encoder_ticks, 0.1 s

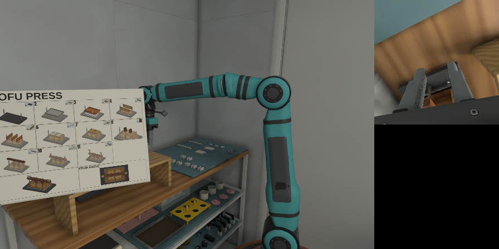R joints -26 3 96 0 81 -61, 623 277 149, 0 1 -100, -100 6 0, 33. Base. Camera -340 890 489, 73 -65 -22, -66 -75 1
1751,2080,3137,2052,2972,1357,33,0,0,2048

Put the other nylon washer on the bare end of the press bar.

1813,2044,3187,2044,2956,1325,33,0,0,2048
